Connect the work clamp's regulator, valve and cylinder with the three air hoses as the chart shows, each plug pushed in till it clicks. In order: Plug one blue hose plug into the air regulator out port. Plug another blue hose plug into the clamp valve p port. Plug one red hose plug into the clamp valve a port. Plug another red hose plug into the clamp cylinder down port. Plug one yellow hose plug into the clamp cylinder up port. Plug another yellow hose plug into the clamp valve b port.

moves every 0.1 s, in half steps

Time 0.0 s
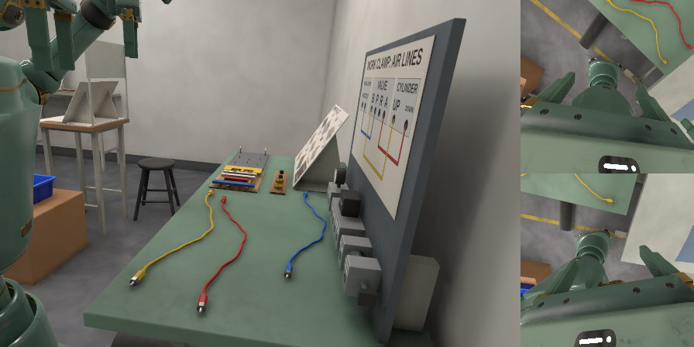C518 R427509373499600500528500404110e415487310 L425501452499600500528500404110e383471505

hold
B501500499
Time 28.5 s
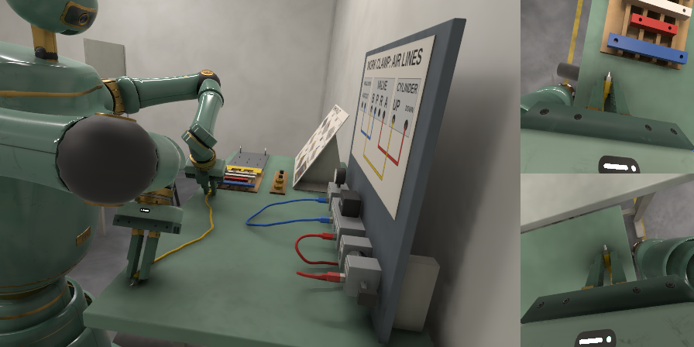C518 R452595370491586451401500516013e464528328 L471595480508586550599500484014e460517518

R500476500500498500500 L499476502500502500500e493492508
R500456500501494498500 L500454500498506499500
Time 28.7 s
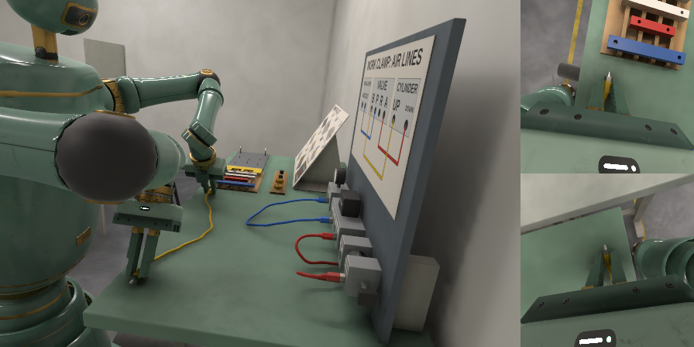C518 R453593370492587451401499516013e464527328 L471593480509586549599500483014e459516519

R503434499501480498500e494450494 L504432498497520498500
R510420499502466497500e489432496 L511420497497532498500
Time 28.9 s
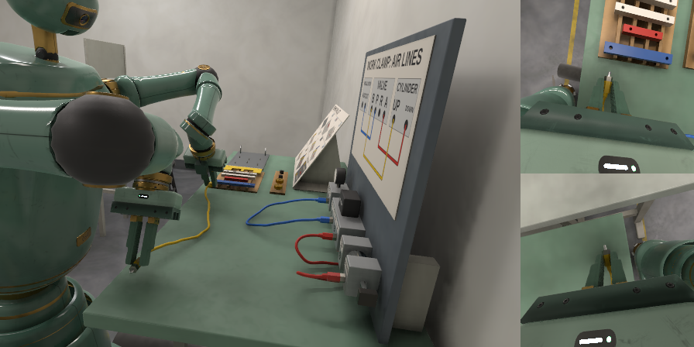C518 R453586370496587451400500509013e463521327 L471586480513587547597499476014e457511521

R527424497502458497500e483424490 L525422493498540496500
R543434497502456497500 L540434486498542496500
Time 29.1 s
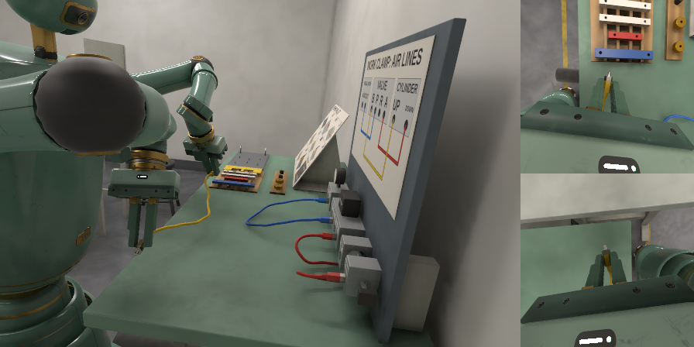C518 R456578370505588452400502493013e461513326 L474577479521588544592497462014e453505523

R564446497500456496500 L559444474497542498500
R581454500501456494500 L574452464495542497500
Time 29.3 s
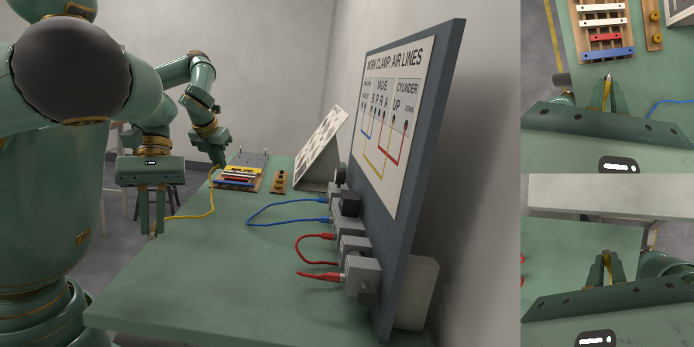C518 R463572370514588454403503476013e459506325 L480571476528588539585496448014e451501523

R589462502503458495500 L580462456496540495500
R595470503503460495500 L584470446496540495500
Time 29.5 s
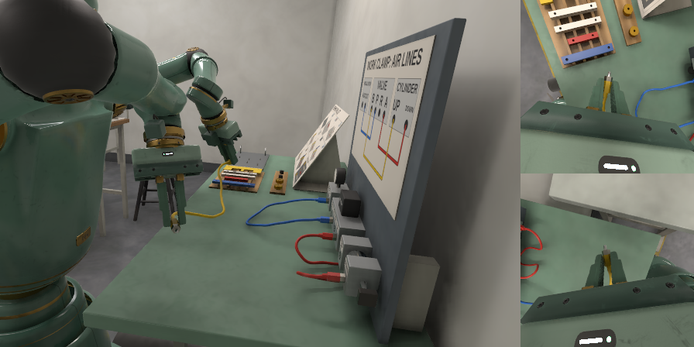C518 R472567370522588458408505461013e456501323 L489567472534588532576494435014e452499522

R597478504503462495500 L582480441496540495500
R595486508503462495500e496506484 L581486438496538495500
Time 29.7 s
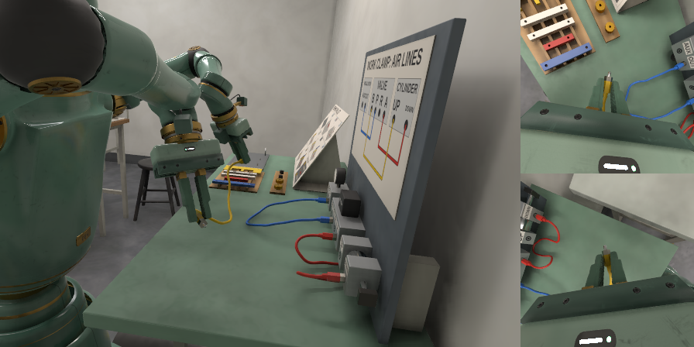C518 R483565371529588463415506448013e455500322 L498564465539588526565493425014e454499518

R594492510504462493500 L581492435496536495500
R593498511504462493500 L578498432496538495500
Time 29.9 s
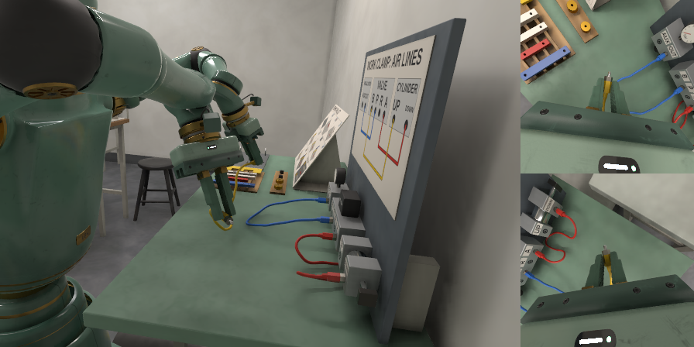C518 R491564371534588467421508439013e455501320 L505563460542588521557492418014e457500514

R592506513503462495500 L576504431496538495500
R589510514505462496500 L575508430493536496500
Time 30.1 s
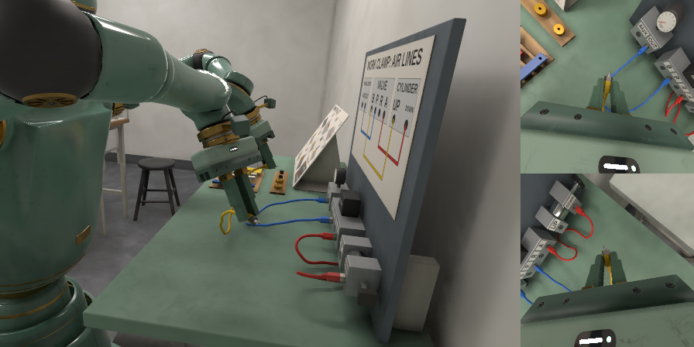C518 R503565373541588475433510426013e455503320 L515564451546588512542490410014e460502510

R588514516505464496500 L571514428493534496500
R584520514503464495500 L568520429496534495500
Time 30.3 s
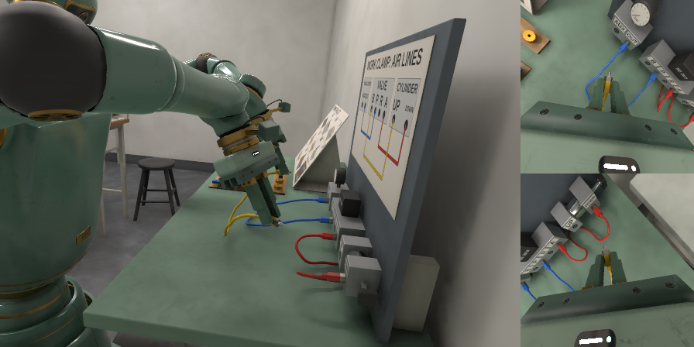C518 R511566374543588481441511420013e456506320 L521564445548588505533488406014e464505505

R581528516504460493500 L566528429496538495500
R574534515506458494500 L559536432495540497500
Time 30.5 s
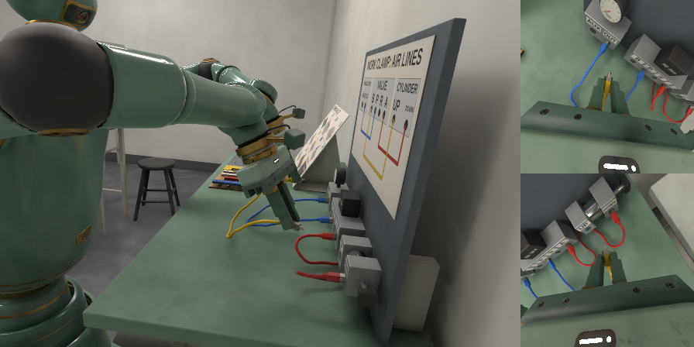C518 R522569376548587490457513411013e458510321 L531568435549587496516486402014e467509499

R561544514506456494500 L549544443493542496500
R544552511504460493500 L536552456494540494500
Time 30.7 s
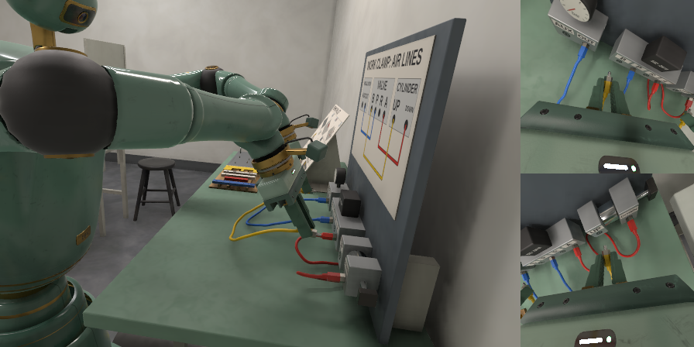C518 R528572377550587497468515406013e459516320 L535571430548587489504485401014e469515496

R524554507502472497500 L518554476496528495500
R510546503503486499500 L506546490497514498500
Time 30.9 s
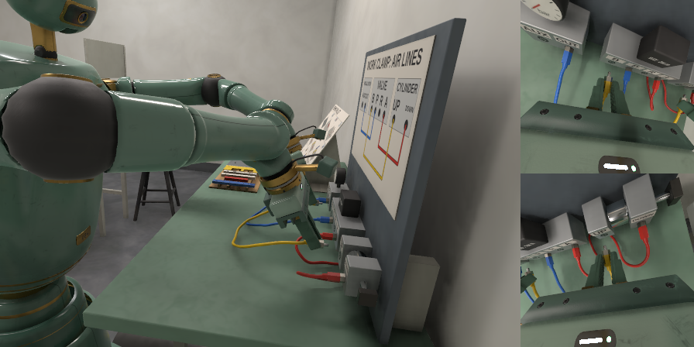C518 R532579378551586506484516403013e459520319 L539578426548586479488483402014e470520495

R502528501 L499526497
L498510499
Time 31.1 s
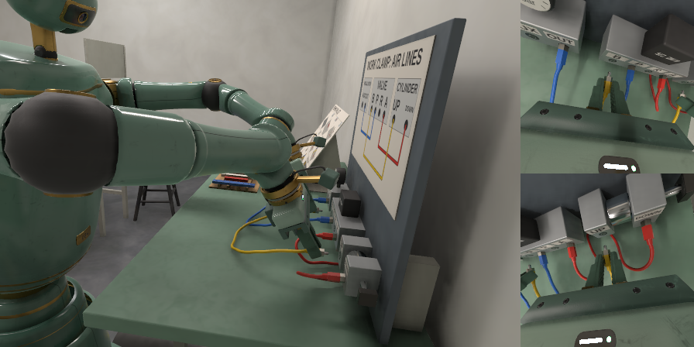C518 R533583378551586508486517403013e459522319 L539581425547585477486482403014e470522495

hold
hold
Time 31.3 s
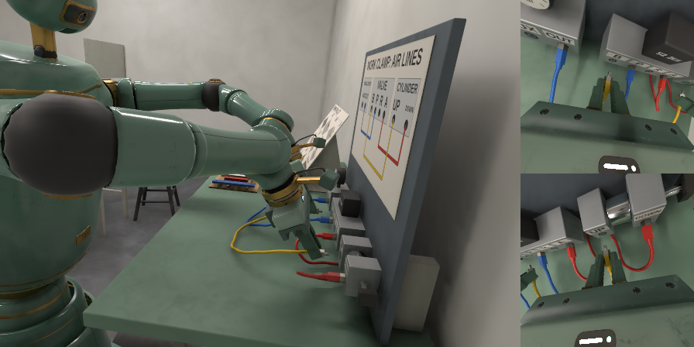C518 R533583378551586508486517403013e459523319 L539582425547585477486482403014e470522495

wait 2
R497498501
hold
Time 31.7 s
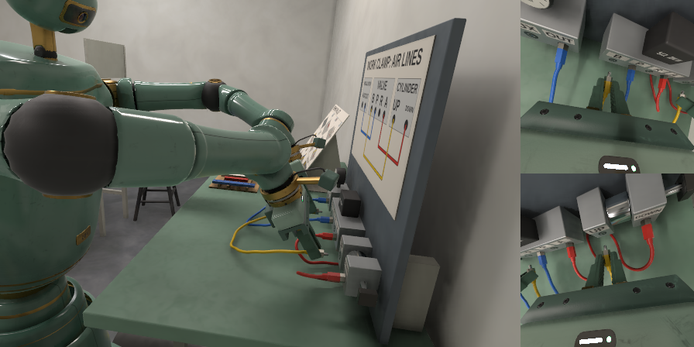C518 R533583378551586508486517403013e459523319 L539582425547585478486482403014e470522495

hold
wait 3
R511498497500498500500 L513498498500502500500
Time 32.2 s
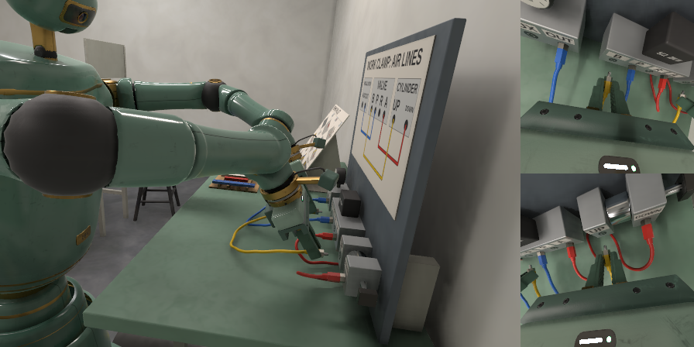C518 R533583378551586508486518403013e459523319 L539582425547585478486482403014e470522495

R524496495 L525498493
R524498495 L525500493500502500500
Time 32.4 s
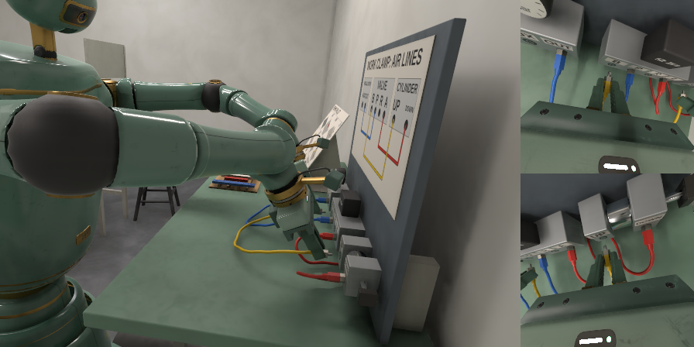C518 R535583378551586508486517402013e460523320 L542582424547585477485482403014e471523493

R517498498499500497500 L518498497
R514498499 L514496499
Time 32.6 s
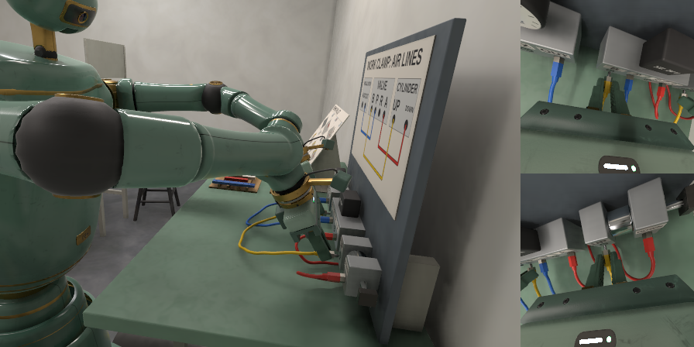C518 R538583377551585508487517402013e460523321 L544582424547585477485482403014e471524491

R513498498 L514496499
R515498497 L517498498
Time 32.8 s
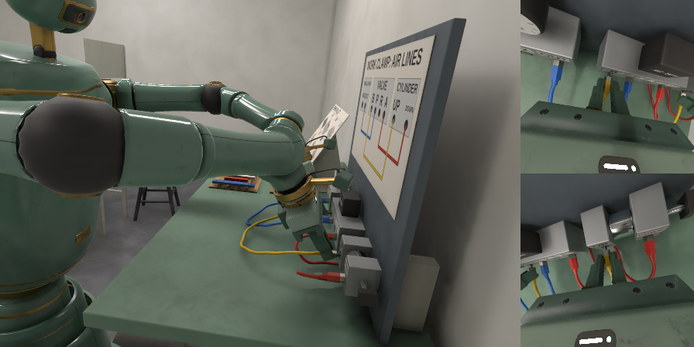C518 R539583377551585508487517402014e461523322 L545582424546586477485482403014e472524490

R518498497 L518498497
R520498498 L520498498
